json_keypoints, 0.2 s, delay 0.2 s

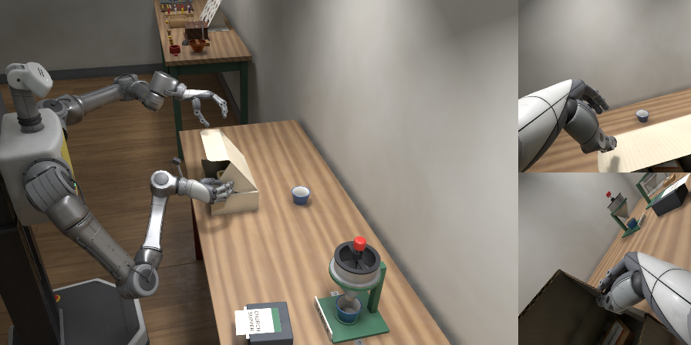R 630 -164 928, 94 28 -18, 27 -96 -9, 1, tips 17 40 134, 25 57 136, 7 58 136, -11 57 131. L 655 49 1082, 32 -45 -83, -92 5 -38, 55, tips 13 -16 134, 25 -87 136, 7 -87 135, -12 -88 132. Base. Camera 220 -1410 1832, 33 77 -55, 92 -38 1
{"right": {"points": [516.9, -197.6, 949.2, 627.2, -153.7, 928.7, 632.9, -174.0, 926.8], "thumb": [16.8, 40.2, 134.2], "index": [24.9, 56.9, 135.8], "middle": [6.6, 58.2, 136.2], "ring": [-11.4, 56.6, 130.5]}, "left": {"points": [616.3, 102.7, 1181.8, 620.6, 50.9, 1067.3, 689.8, 47.5, 1096.1], "thumb": [12.8, -15.5, 134.2], "index": [24.7, -86.8, 135.6], "middle": [6.5, -86.8, 135.1], "ring": [-11.6, -87.5, 131.6]}, "base": [0.0, 0.0, 0.000]}

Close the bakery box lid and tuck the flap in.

{"right": {"points": [517.9, -197.8, 948.3, 627.7, -153.1, 927.1, 633.4, -172.8, 925.1], "thumb": [13.9, 52.3, 130.1], "index": [22.9, 47.8, 132.4], "middle": [6.2, 49.7, 131.4], "ring": [-11.4, 56.8, 130.6]}, "left": {"points": [604.5, -21.1, 1183.6, 605.3, -34.5, 1058.6, 670.5, -61.7, 1084.6], "thumb": [12.3, -15.4, 134.1], "index": [24.7, -87.0, 135.6], "middle": [6.8, -86.3, 135.1], "ring": [-11.5, -87.7, 131.6]}, "base": [0.0, -0.1, 0.000]}
